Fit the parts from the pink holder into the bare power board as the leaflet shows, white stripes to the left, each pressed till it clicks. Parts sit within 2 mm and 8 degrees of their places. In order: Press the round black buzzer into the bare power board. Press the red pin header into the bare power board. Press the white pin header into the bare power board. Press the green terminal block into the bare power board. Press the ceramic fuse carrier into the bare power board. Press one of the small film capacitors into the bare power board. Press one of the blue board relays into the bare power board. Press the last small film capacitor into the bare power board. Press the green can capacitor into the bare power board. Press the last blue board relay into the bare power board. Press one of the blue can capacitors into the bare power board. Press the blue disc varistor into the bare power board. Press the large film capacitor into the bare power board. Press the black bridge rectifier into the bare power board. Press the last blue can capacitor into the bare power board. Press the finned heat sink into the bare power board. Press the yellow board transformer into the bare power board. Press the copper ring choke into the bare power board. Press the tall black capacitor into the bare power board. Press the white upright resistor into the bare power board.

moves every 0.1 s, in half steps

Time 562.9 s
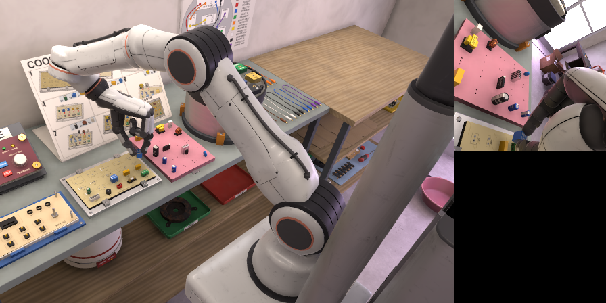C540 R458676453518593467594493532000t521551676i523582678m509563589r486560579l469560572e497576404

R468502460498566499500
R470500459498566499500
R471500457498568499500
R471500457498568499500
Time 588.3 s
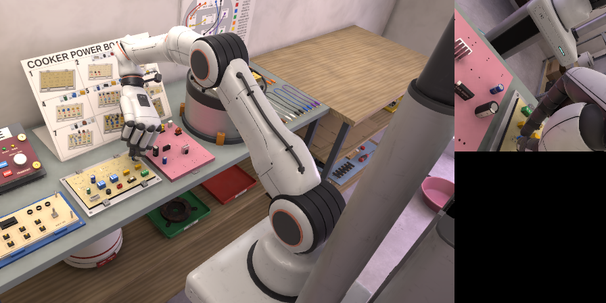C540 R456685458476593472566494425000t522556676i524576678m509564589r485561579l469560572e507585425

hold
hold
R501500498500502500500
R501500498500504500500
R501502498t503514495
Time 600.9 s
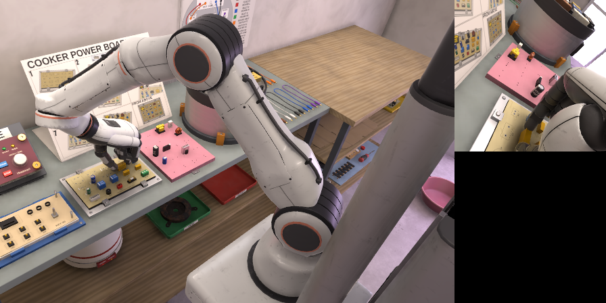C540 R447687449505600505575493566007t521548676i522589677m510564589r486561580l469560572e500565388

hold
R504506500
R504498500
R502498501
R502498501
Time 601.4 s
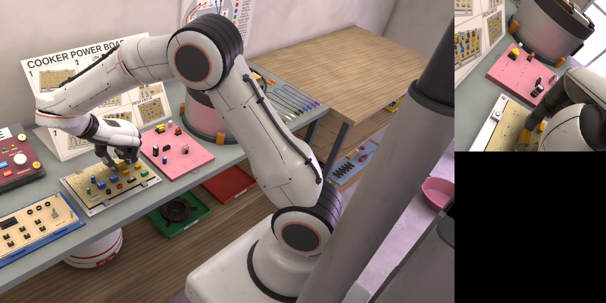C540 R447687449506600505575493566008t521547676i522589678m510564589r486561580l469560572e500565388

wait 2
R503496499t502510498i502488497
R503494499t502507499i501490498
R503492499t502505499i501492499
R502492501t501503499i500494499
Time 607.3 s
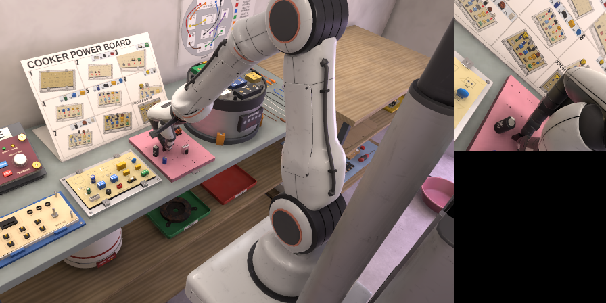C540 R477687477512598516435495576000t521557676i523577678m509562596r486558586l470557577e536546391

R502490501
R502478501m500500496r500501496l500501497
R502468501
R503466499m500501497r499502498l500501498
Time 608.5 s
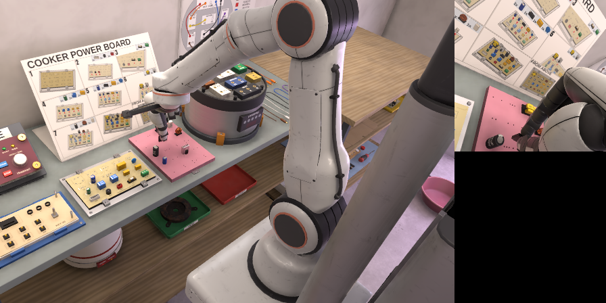C540 R473675473516598511465495594000t521557676i523577678m509564589r485560580l469559572e536544384

R472500477501564498500
R472498477501564498500
R474500478501562498500
R474500478499562497500
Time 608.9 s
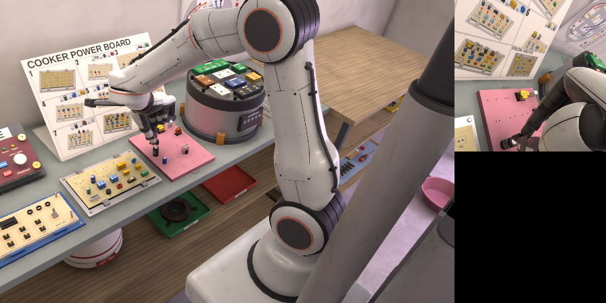C540 R467675468519598503513495599000t521557676i523577678m509564589r485560580l469559572e524549387

R474500478499564497500
R474498478499564497500
R474500478499564497500
R475500480501564498500
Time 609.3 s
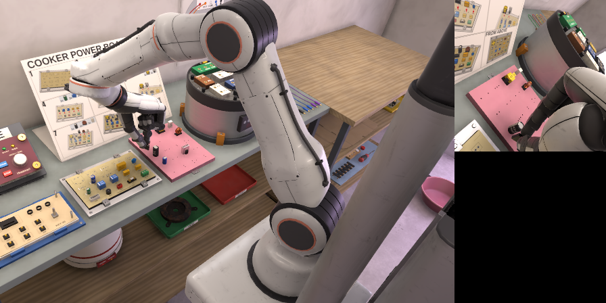C540 R461675462519598493557495582000t521557676i523577678m509564589r485560580l469559572e510558392

R477500481501564498500
R477498481498564499500
R477500481498564499500
R478500479498564499500
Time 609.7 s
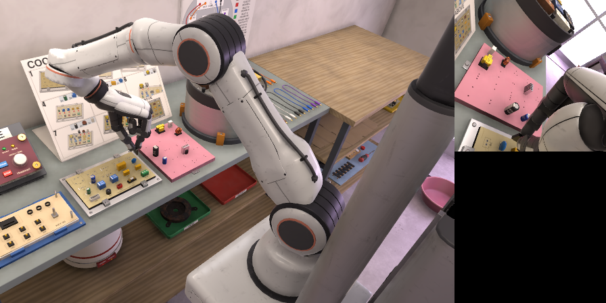C540 R455675457514598485589495545000t521557676i523577678m509564589r485560580l469559572e500569399

R480500480498562499500
R479500482500564500500
R480500480500564500500t503516494r500501499
R480500480498564499500
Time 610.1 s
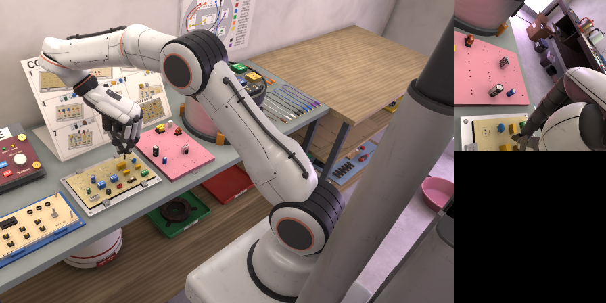C540 R450675451506598480600494500000t521557676i523577678m509564589r485561580l469559572e495579405

R482500480498564499500
R482502478500564500500
R482500478500564500500
R482498478497560501500
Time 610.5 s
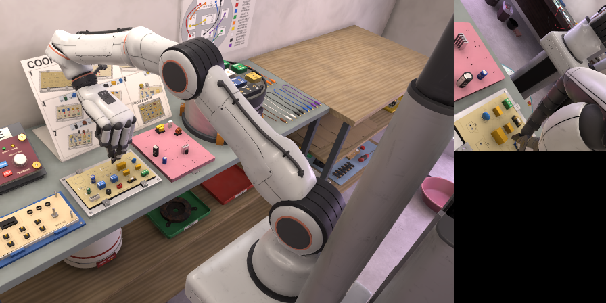C540 R444675446497598480588493453000t522557676i523577678m509564589r486561579l469559572e495584411

R484498481499558502500
R489502485499546502500
R495508492499532502500
R499522497499520502500
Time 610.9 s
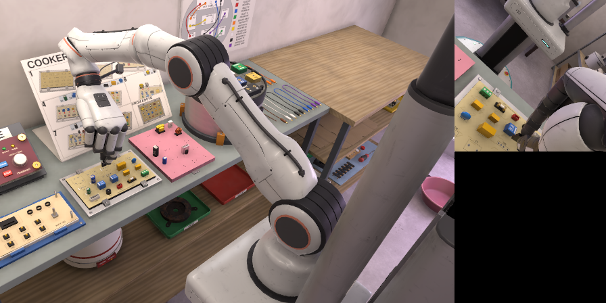C540 R440676442490598482567493426000t522557676i523577678m509564589r486561579l469559572e497583413

R504534501
R506534502
R506524502
R504510501
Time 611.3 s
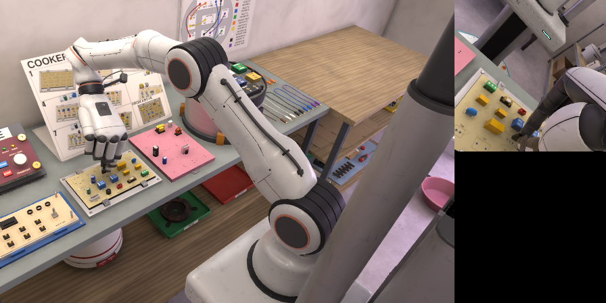C540 R440683442489598482565493424000t522557676i523577678m509564589r486561579l469559572e497585414

hold
hold
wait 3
R504498501
hold
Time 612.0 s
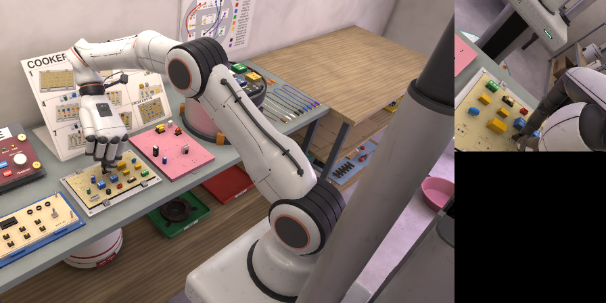C540 R440684442489598482565494424000t522557676i523577678m509564589r486561579l469559572e497585414

hold
hold
R501498498
R501500496
R501502496
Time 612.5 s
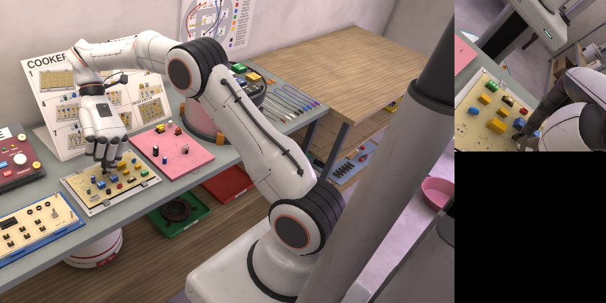C540 R440684442489598482565494424000t522557676i523577678m509564589r486561579l469559572e497585414

R503504499
R502504501
R502502501
R503502499
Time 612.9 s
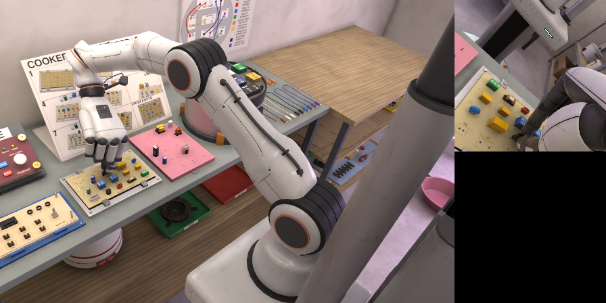C540 R440685442489598482565494424000t522557676i523577678m509564589r486561579l469559572e497586414

R503502499
hold
hold
hold
R502504501
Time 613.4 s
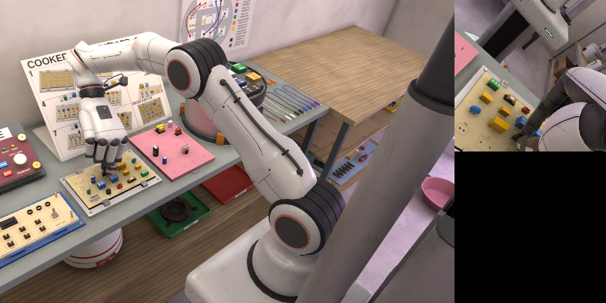C540 R440685442489598482565494424000t522557676i523577678m509564589r486561579l469559572e497586414

R502508501500502500500
R503508499
R503512499
R503514499t503515495
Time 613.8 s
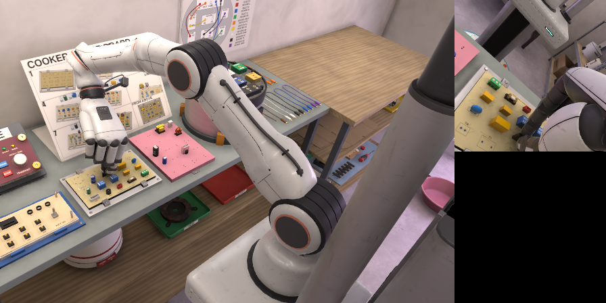C540 R440686442488598482564494423000t521557676i523577678m509564589r486561579l469559572e496586415

R503516499
R503516499
Rt502515495i503484494
R503508499
R503500497
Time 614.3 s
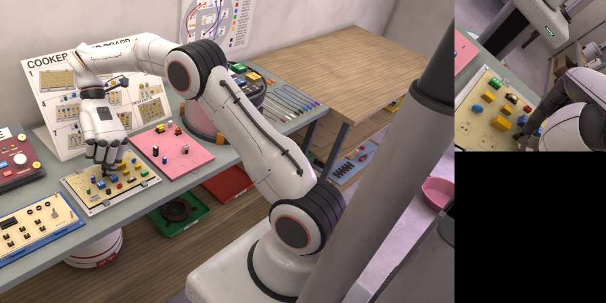C540 R440686442488598482564494423000t521557676i523577678m509564589r486561579l469559572e496587415

R503500497
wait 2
R503498499t501512497i502488496
R503496499t501509498i501491497
R503494499t501507498i501493498
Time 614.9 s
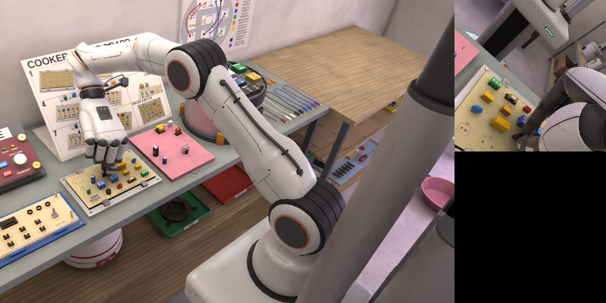C540 R440686442488598482564494423000t521557677i523578678m509564589r486561579l469559572e497586415

R503494499t501505498i501495498
R503492499t500502499i500498499
R503490499t500501500i500501500
R503484499t500499500i500502500
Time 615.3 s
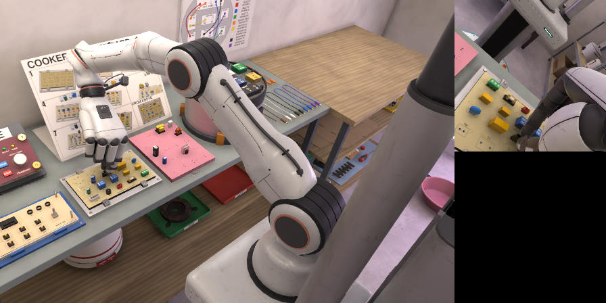C540 R440685442488598482564494423000t521557676i523577678m509564589r486561579l469559572e497585414

R503480499
R506470502500498500500t500493500i499506500m500498507r500498506l501498505
R511464506500494500500t500491500i499508500m500499505r500498505l500498504
R519474511499488502500t500493500i499506500m500498510r500497509l501498508
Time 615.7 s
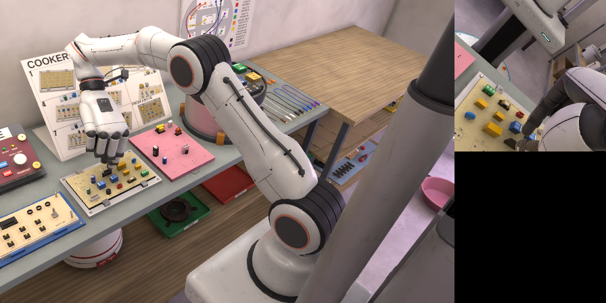C540 R441679443488598482566494425001t521551676i523583678m509563594r486559584l469557576e498583414

R530490516497482503500m499500506r500500505
R543498522497476503500m499502505r500501505
R553500529497472503500m500500503r500500503l500500502
R557500530495468502500m500500503r500500503l500500502
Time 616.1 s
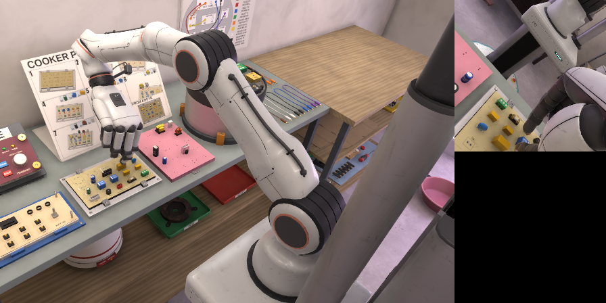C540 R449678447489597478578495437006t521547676i523586678m509563601r486559591l469556582e501580414

R556500532495468502500m500500503r500499502l500500502
R555500531495468502500m500500503r500499502
R556500532493468502500l501499501
R555500529494468500500l501499501
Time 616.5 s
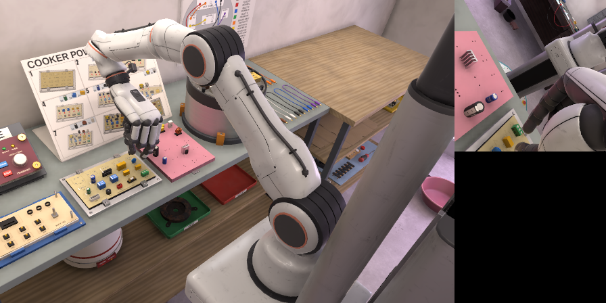C540 R461678454492595470591495458005t521547676i523586678m509562605r486557593l469556584e504578416

R555500531496468500500m500499501
R553500529496468500500
R553500529494468500500
R544502525496474499500
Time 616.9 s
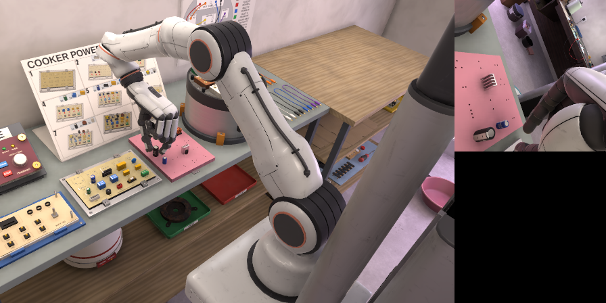C540 R473678460498593464598495482005t521547676i523586678m509562606r486557594l470555584e507576416

R533504519498480499500
R522512510498486499500
R511522506
R504522501501498498500
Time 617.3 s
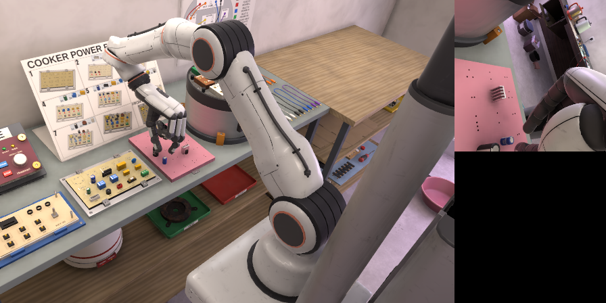C540 R478681463502593463600495492005t521547676i523586678m509562606r486557594l470555584e508576417

R502516501
R503508499
hold
hold
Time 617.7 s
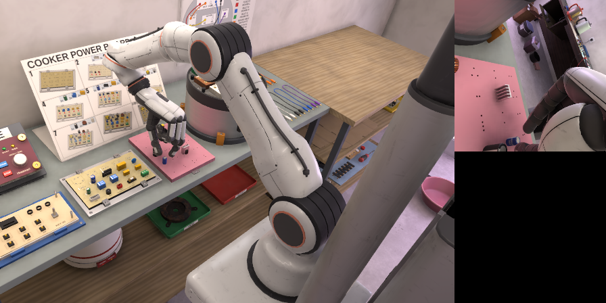C540 R478683463503593463600494492005t521547676i523586678m509562606r486557594l470555584e507577418

hold
R500502500
R498506499
R499514497
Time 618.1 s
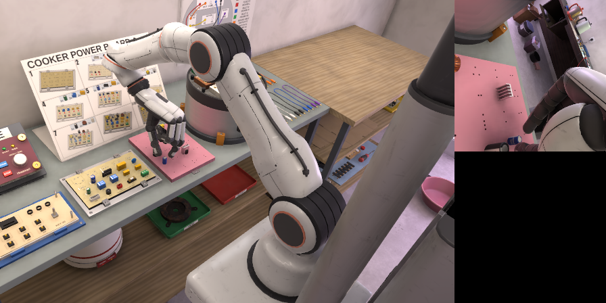C540 R478684463503593463600494492005t521547676i523586678m509562606r486557594l470555584e507578418

R501516498
R503514499
R502508501500500500500
R502504501
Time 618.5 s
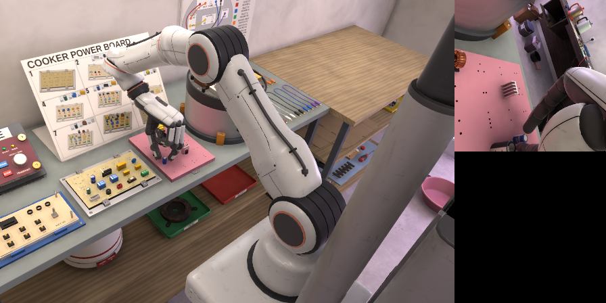C540 R478687463503593463600494493005t521547676i523586678m509562606r486557594l470555584e506579418

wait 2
Rt500502500i500498500
Rt500504500i500496500
Rt500504500i500496500
Rt500504500i500496500
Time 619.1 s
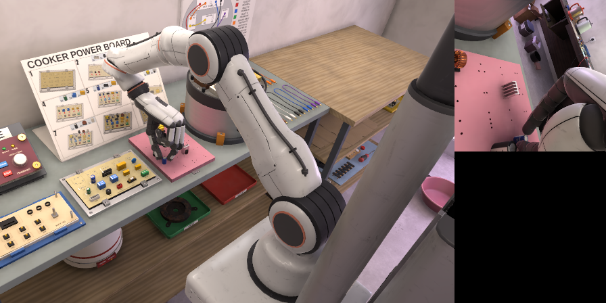C540 R478687463503593463600494492000t521550677i523583678m509562606r486557594l470555584e506579418

Rt500504500
Rt501504498i501495498m500500499r500500499l500500499
Rt501510496i502489496m500500496r500500496l501501497
Rt502515494i503485494m500499495l501501496
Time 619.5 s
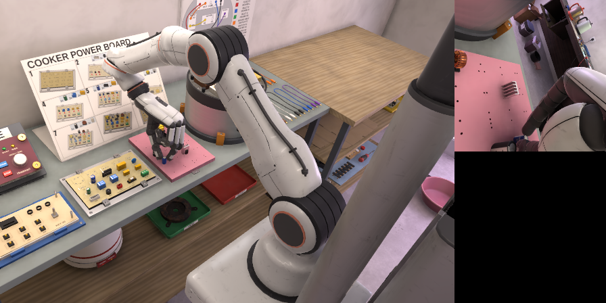C540 R478687464503593463600494492000t522552676i523581678m509562604r486557592l470556583e506579418

Rt501515495i502486495m500500495r500500496l501501496
Rm500500495r500500496l501501496
Rt501514496m500500495r500500496
Rm500500496r500501496l500501497
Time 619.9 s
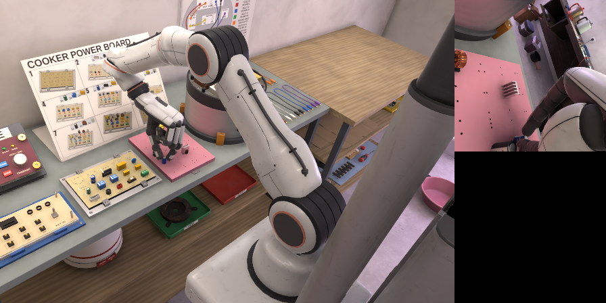C540 R478687463503593463600494493000t522552676i523580677m509562598r486557587l470557578e506579419

Rm500500496r500501496l500501497
R503496499m500500496r500501496l500501497
R503488499m500500496r499501496l500501497
R501476498m500501496
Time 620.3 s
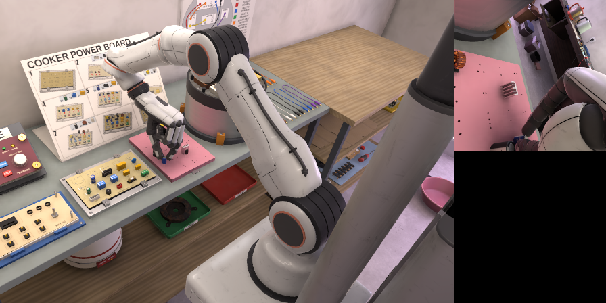C540 R478686463503593463600494493000t522553676i523580677m509562593r486558582l470558574e506579418

R501458496r499502498l500501498
R501444496m500502498
R498452495500494500500
R492472493498484499500
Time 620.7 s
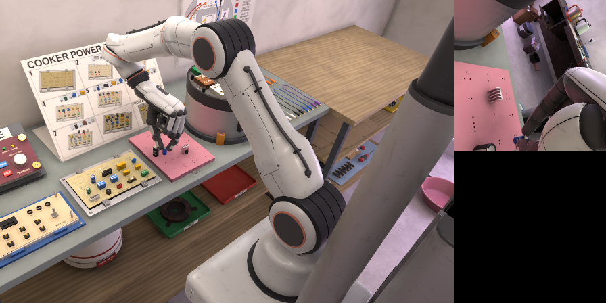C540 R477677463503593463600495494000t522553676i523580677m510564590r485560580l469560572e508574416

R482488487498470499500
R473496481500458500500
R465498474500444500500
R460498470500436500500
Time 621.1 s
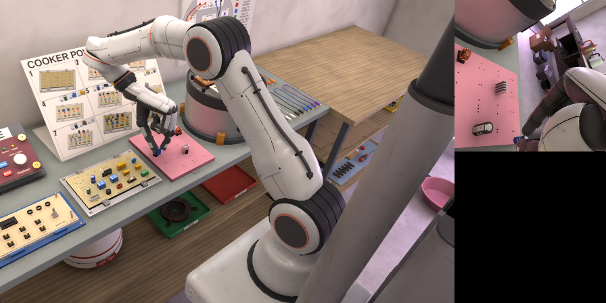C540 R472675459514593465597495525000t522553676i523580677m510564590r485560580l469560572e504572409

R459498467501434498500
R461498468502434501500
R461498468502434501500
R461498468502434501500
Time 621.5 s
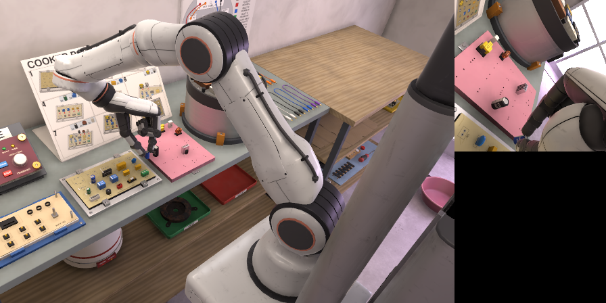C540 R464675453530592476572494569000t522553676i523580677m510564590r485560580l469560572e503566396

R461498468501434503500
R463498467499434502500
R463498467501436503500
R463498467501434503500
